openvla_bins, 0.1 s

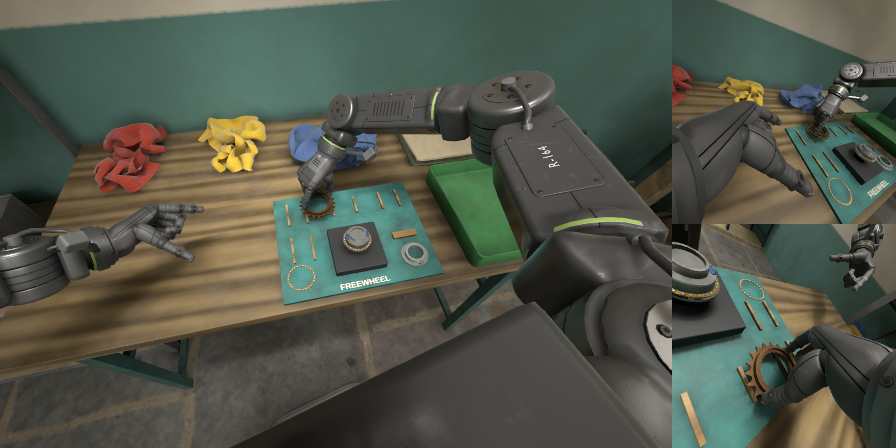R -43 -57 675, -2 59 81, -77 51 -39, 42, tips 12 4 105, 13 79 106, 6 38 53, -8 34 48, -18 34 44. L -246 13 496, 84 24 50, 11 81 -57, 61, tips 13 11 103, 13 -89 104, 5 -37 63, -8 -33 56, -18 -33 50. Base. Head -23 54. Camera 562, 0 -58 -81

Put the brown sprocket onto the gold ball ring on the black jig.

130 122 115 128 128 128 87 128 128 128 128 128 128 128 128 128 127 129 127 128 129 127 128 128 128 128 128 128 193 128 128 128 128 128 128 128 128 128 128 128 128 128 128 128 128 128 128 128 128
